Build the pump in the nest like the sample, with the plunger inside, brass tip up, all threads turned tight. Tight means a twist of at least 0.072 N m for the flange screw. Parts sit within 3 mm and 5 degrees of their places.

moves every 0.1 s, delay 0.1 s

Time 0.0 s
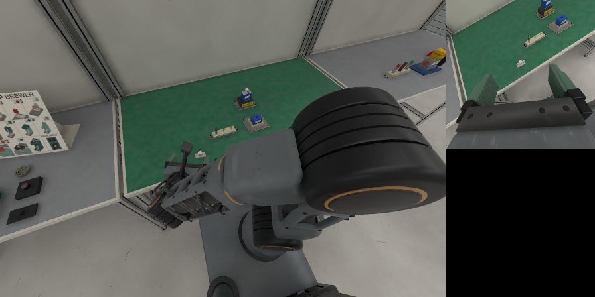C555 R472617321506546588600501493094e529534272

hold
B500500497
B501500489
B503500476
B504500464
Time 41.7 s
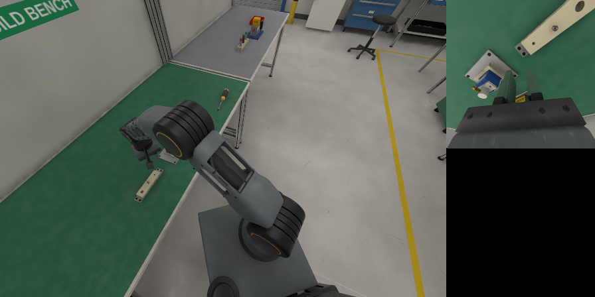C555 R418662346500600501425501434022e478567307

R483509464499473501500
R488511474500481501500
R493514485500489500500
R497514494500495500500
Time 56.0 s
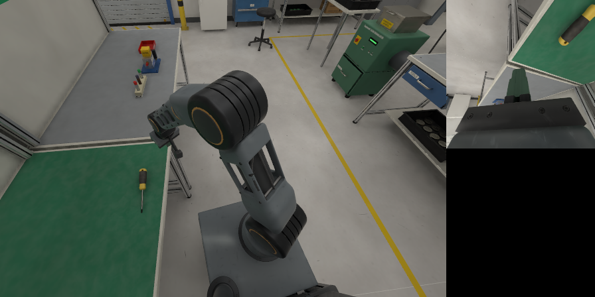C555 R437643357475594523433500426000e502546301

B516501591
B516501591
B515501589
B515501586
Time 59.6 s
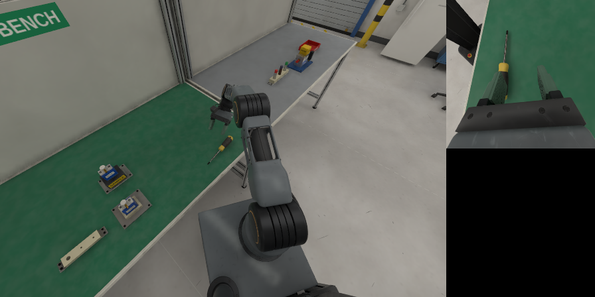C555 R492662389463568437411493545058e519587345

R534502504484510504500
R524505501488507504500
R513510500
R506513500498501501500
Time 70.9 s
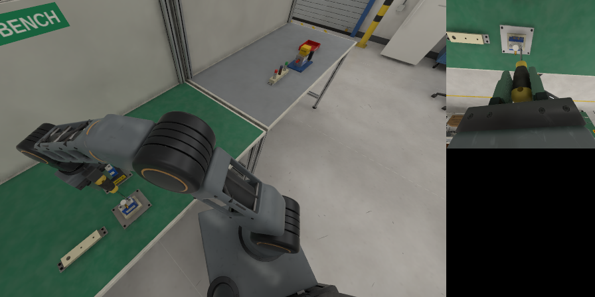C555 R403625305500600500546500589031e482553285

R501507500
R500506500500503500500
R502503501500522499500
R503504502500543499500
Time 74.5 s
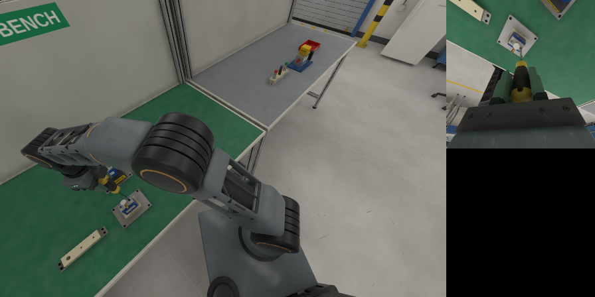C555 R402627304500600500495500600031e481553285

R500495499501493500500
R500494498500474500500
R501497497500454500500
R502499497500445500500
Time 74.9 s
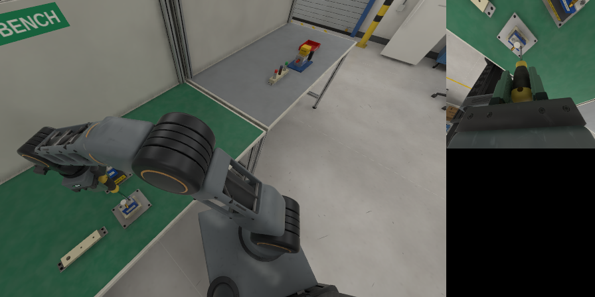C555 R402625303500600500458500591031e482553284

R502500497500443500500
R503500497499443500500
R504500498499443500500
R504500499500443500500
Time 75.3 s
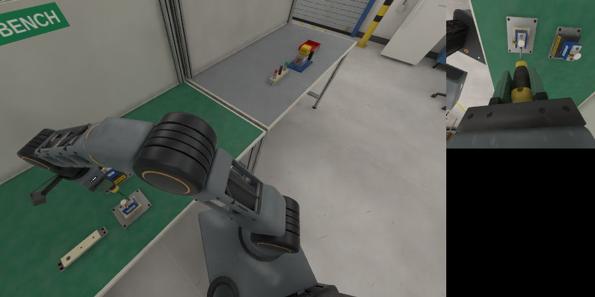C555 R403625301500600500407500538031e483552284

R504499500500443500500
R504499500500444500500
R504500501500444500500
R504500502500442500500
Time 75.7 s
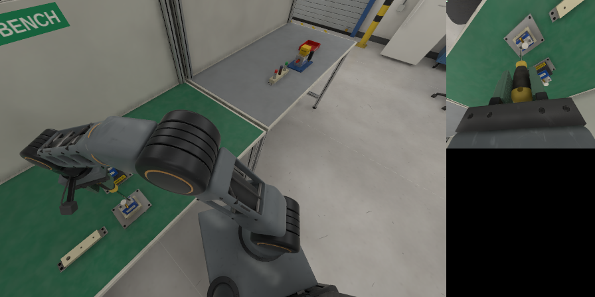C555 R405625301500600500411500455031e484551283

R503500503500442500500
R502500503500443500500
R502500504500443500500
R501500504500443500500
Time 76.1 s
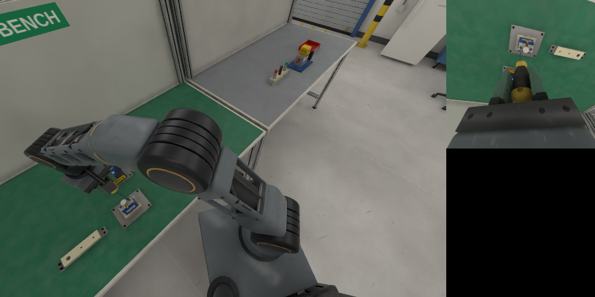C555 R406625303500600500477500403031e485550284

R500499504500443500500
R499499503500444500500
R499500503500443500500
R498500503500443500500
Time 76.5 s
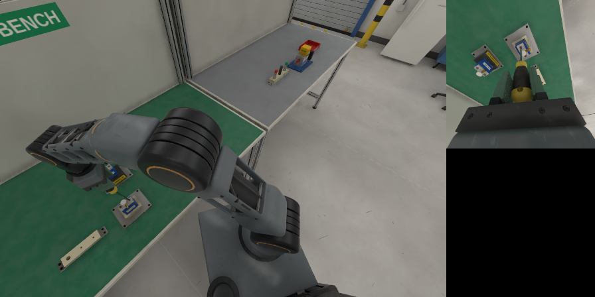C555 R406625304500600500558500418031e485551284

R497500503500442500500
R496500502500443500500
R497500501500448500500
R498501501500467501500
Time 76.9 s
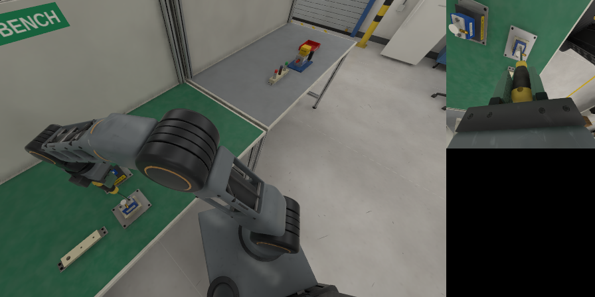C555 R405625305500600501600500499031e483552285

R499503501499488501500
R500503500
R501503500500504500500
R502502499500524500500
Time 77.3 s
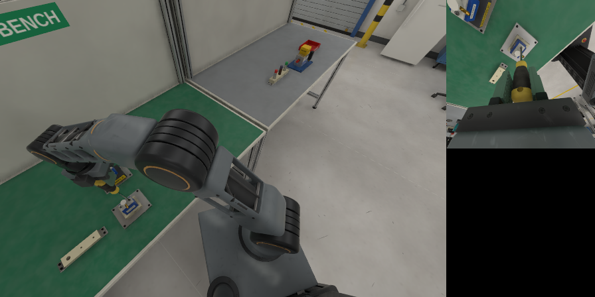C555 R404626305500600500600500509031e483552285

R503501499500545500500
R504501498500555500500
R504501497499558500500
R503501497499558500500
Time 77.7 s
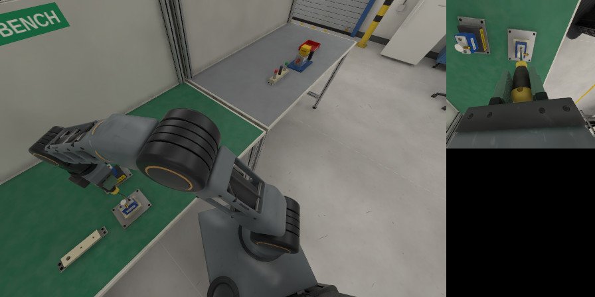C555 R406627305499600501584501446031e484551285

R501501496499558499500
R501501496499557500500
R500501496499557500500
R499501496499558500500
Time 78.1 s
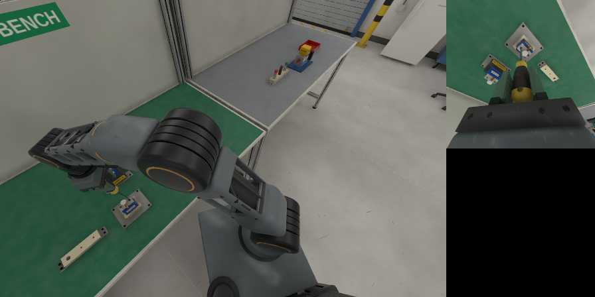C555 R406627304500600501514501401031e484551284

R498501496500558500500
R498501496500557501500
R497501497500557501500
R496501498500558500500
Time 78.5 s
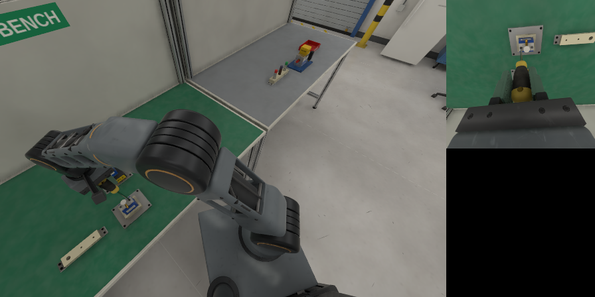C555 R406627302500600501433501426031e484551283

R496501499500558500500
R496501500500558501500
R496501501500557501500
R496501502500557501500
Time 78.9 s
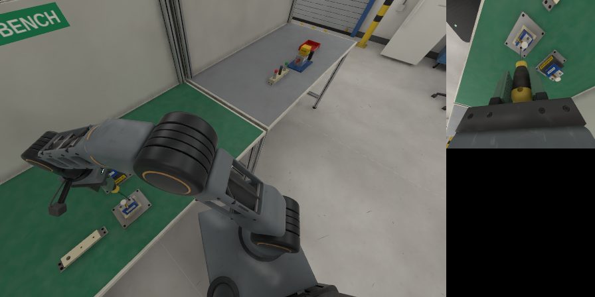C555 R404627301500600500400500503031e483552283

R497501502500558500500
R497501503500558500500
R498501504500557500500
R499501504500558500500
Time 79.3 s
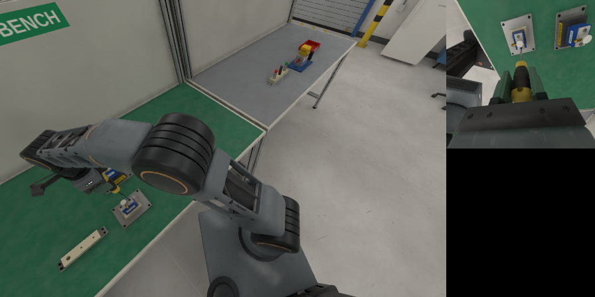C555 R403627302500600500437500578031e482553284

R499501504500554500500
R500501502500534500500
R500501501500512500500
R500501500500502500500
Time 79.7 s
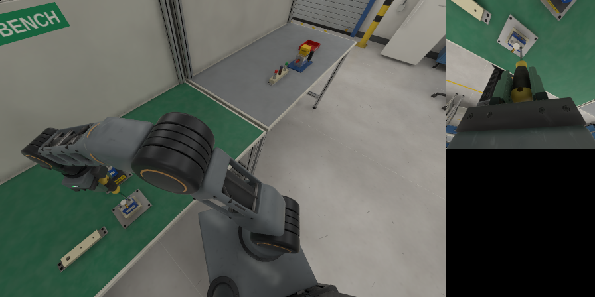C555 R402627303499600500495500600031e481553285

hold
hold
R500498500500497500500
R500495500500492500500
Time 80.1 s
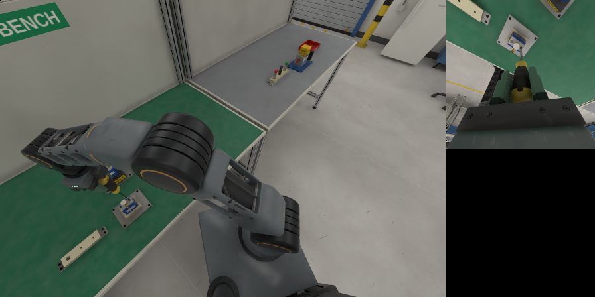C555 R402627303500600500494500600031e481553284

R500494498500473500500
R501497497500453500500
R502499496500445500500
R502500497500444500500
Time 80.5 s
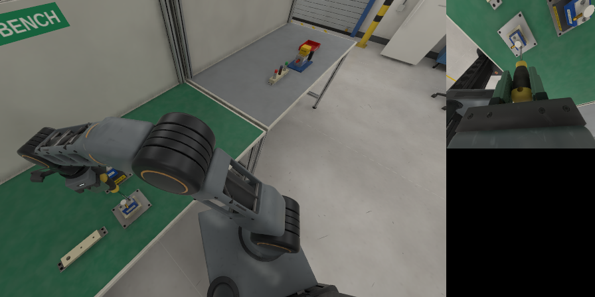C555 R403625302500600500439500580031e482552284

R503500498500444500500
R504500498500443500500
R504500498499442500500
R504499499499443500500
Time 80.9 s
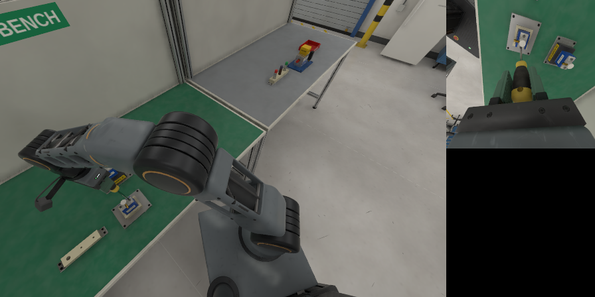C555 R404625301500600500401500517031e483552283

R504499501500444500500
R504499502500443500500
R504500502500443500500
R503500503500443500500
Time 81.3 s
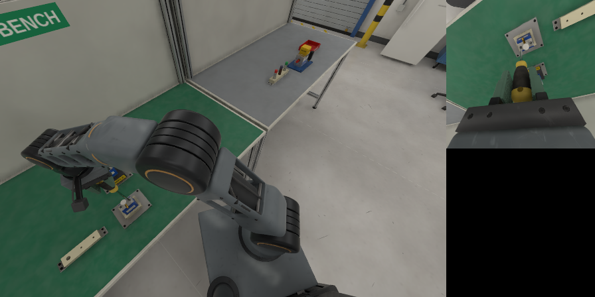C555 R405625302500600500423500436031e484551283

R502500503500444500500
R502500503500443500500
R501500504500443500500
R500499504500443500500
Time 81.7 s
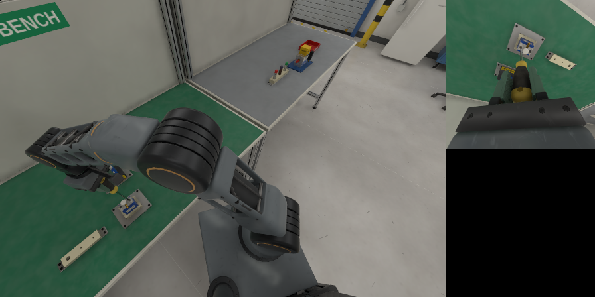C555 R406625303500600500509500400031e485550284

R499500504500443500500
R499500503500443500500
R498500503500443500500
R497499503500444500500
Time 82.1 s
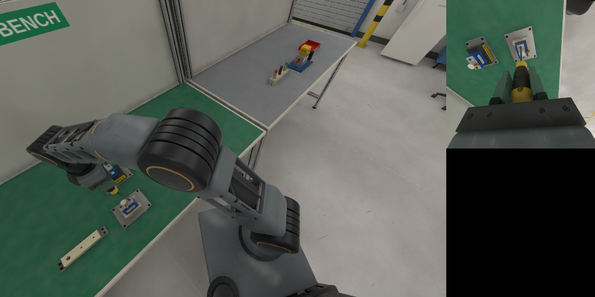C555 R406625305500600500581500442031e484551284

R497500502499444500500
R497500501499447500500
R498501501500466501500
R499502500
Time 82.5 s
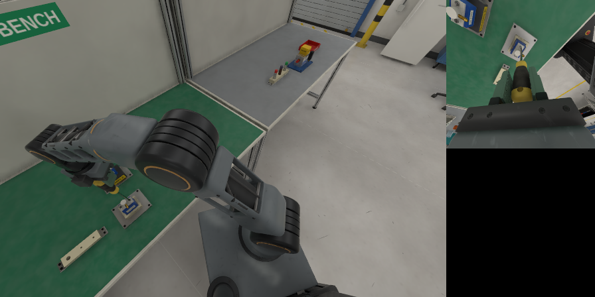C555 R405626305500600500600500506031e483552285

R500503500
R500503500500504500500
R502502500500524500500
R504501499500545500500
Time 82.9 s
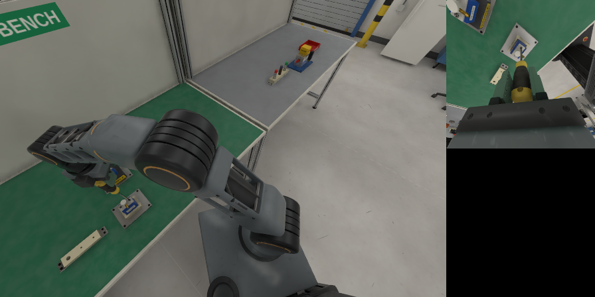C555 R404627305500600500600500503031e483552285

R504501498499556500500
R503501497499557499500
R502501497499557499500
R502501496499557500500
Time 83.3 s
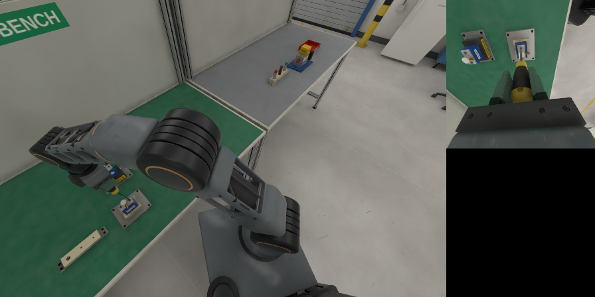C555 R406627305500600501570501429031e484551285

R501501496499557500500
R500501495499557500500
R499501495500558500500
R499501496500557500500
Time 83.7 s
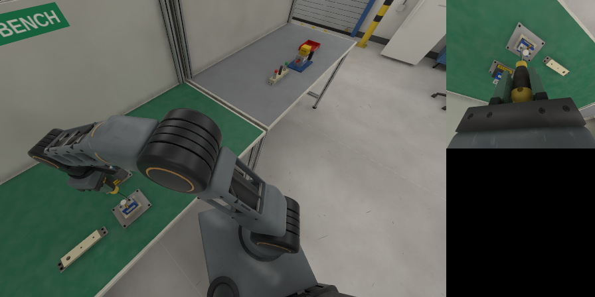C555 R406627303500600501491501400031e484551284

R498501497499557501500
R497501497499558501500
R496501498500558500500
R495501498500558500500
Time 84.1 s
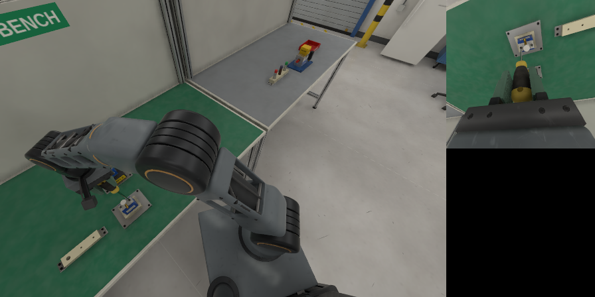C555 R405627302500600500418500442031e484551283

R496501500500557501500
R496501501500557501500
R496501502500557501500
R496501502500558500500
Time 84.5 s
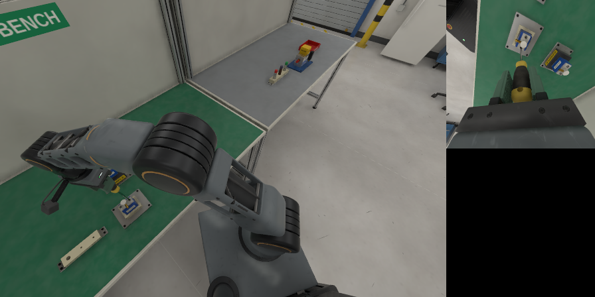C555 R404627301500600500403500524031e482552284

R497501503500558500500
R498501504500557500500
R499501504500557500500
R499501504500554500500
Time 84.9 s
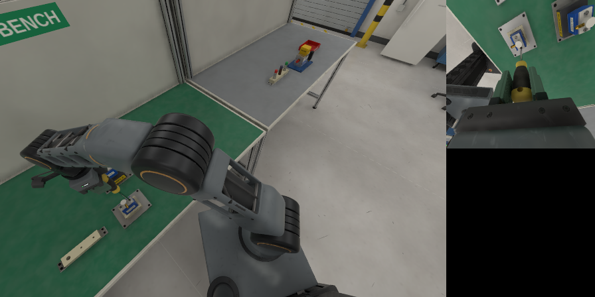C555 R402627303500600500456500590031e481553284

R500501502500533500500
R500501501500512500500
hold
hold
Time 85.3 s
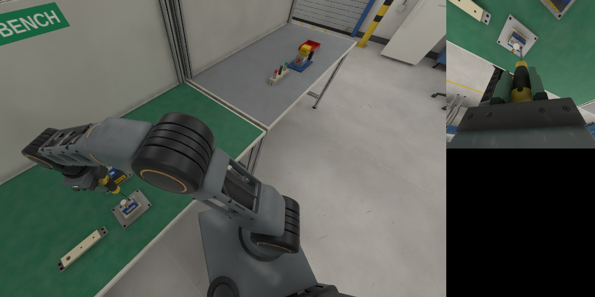C555 R402627304500600500495500600031e481553285

R500498500500498500500
R500495499500492500500
R500494498500473500500
R501497497500454500500
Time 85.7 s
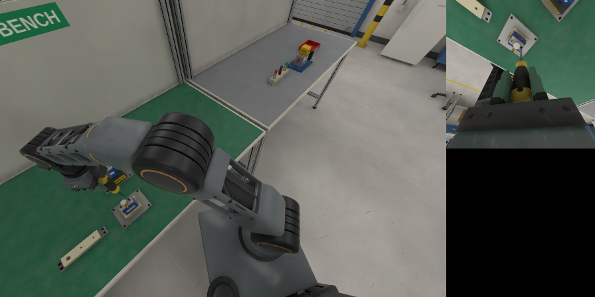C555 R402626303500600500485500599031e482553284

R502499497500445500500
R502499497500443500500
R503499497500443500500
R504500498500443500500
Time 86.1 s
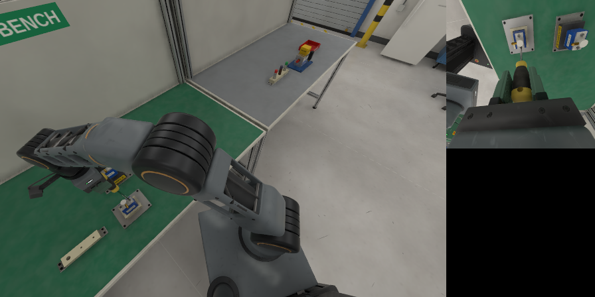C555 R403625302500600500418500557031e482552284

R504500499499443500500
R504500500499443500500
R504500501500443500500
R504499501500443500500
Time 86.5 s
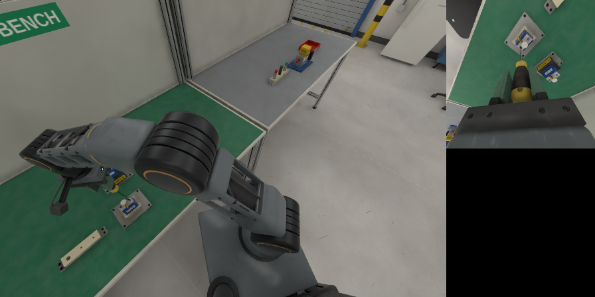C555 R405626301500600500407500465031e484551283

R504499502500443500500
R503500503500442500500
R502500503500442500500
R502500503500444500500
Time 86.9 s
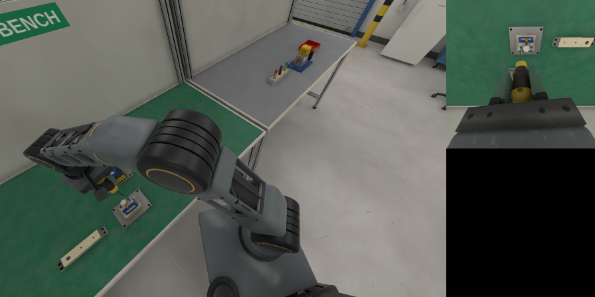C555 R406625302500600500456500410031e484550283

R501500504499443500500
R500500504499443500500
R499500504500443500500
R499499503500443500500
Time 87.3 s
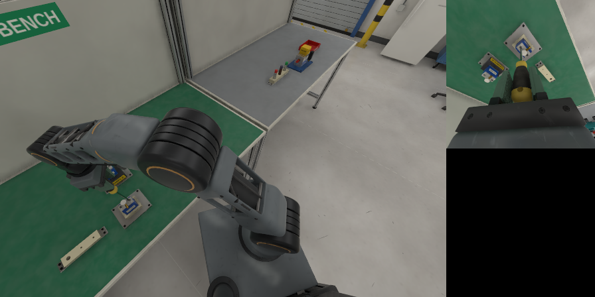C555 R406626304500600500539500408031e485551284

R498499503500443501500
R497500503500443501500
R497500502500443500500
R497500501500447500500
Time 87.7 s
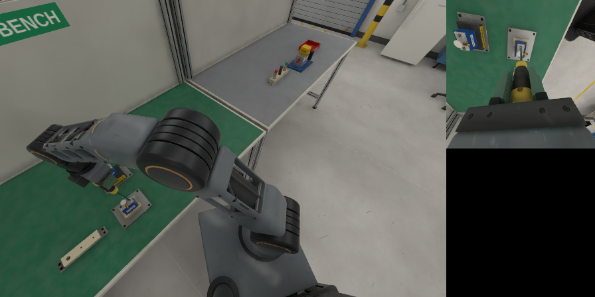C555 R405626305500600500598500480031e483552285

R498501501500467501500
R499503500500488501500
R500503500500498500500
R500503500500504499500
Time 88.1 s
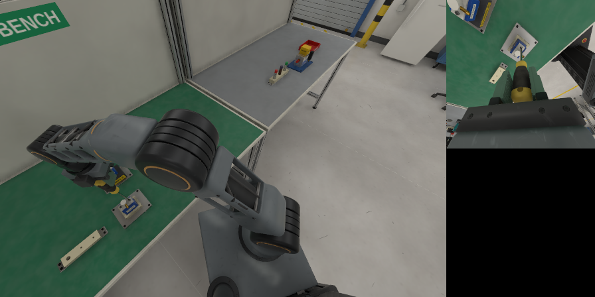C555 R404627305499600500599501510031e483552285

R502502499500524500500
R504501499500545500500
R504501498500556500500
R503501498499557500500
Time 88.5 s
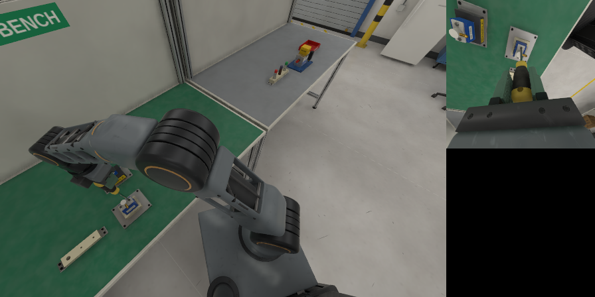C555 R405627305499600501594501465031e483552285

R503501497499557500500
R502501496499558500500
R501501496499557500500
R500501496499557500500
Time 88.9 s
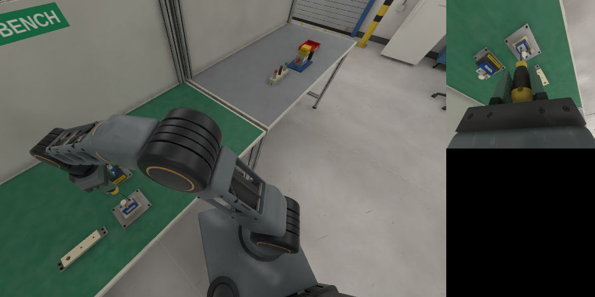C555 R406627304500600501524501403031e484551284

R499501496499557500500
R498501496500558500500
R497501496500557500500
R497501497500558500500
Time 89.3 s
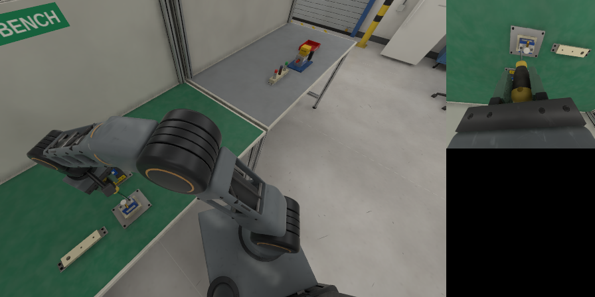C555 R406627302500600501450501413031e484551284

R496501498500557501500
R496501499500558501500
R496501500500558501500
R496501501500557501500
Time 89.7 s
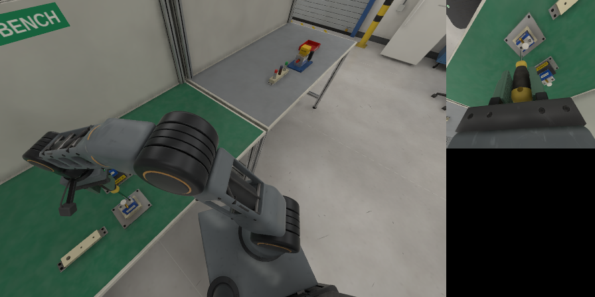C555 R404627301500600500400500493031e483552283

R496501501500557500500
R496501502500557500500
R497501503500558500500
R498501504500557500500
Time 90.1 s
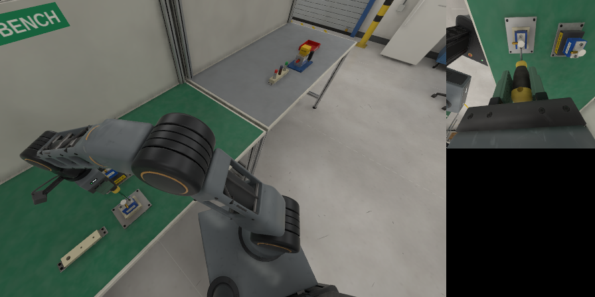C555 R403627302500600500422500563031e482553284

R499501504500558500500
R499501504501554500500
R500501502500534500500
R500501501500512500500
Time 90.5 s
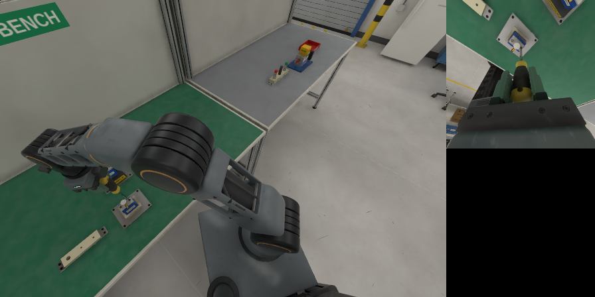C555 R402627303500600500491500600031e481553284

hold
hold
R500497500500498500500
R500495500500492500500
R500495498500473500500
